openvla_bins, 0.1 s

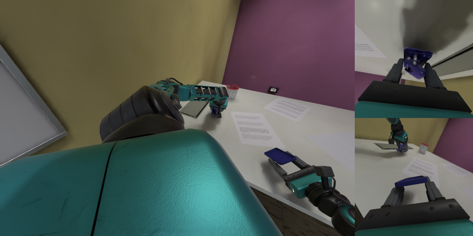R 392 157 467, -5 -41 91, 88 -45 -15, 54. L 258 -62 806, 21 26 94, -94 -21 26, 54. Camera 489, 0 -79 -61

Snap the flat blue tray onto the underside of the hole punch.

128 128 128 128 128 128 120 131 139 114 128 123 124 120
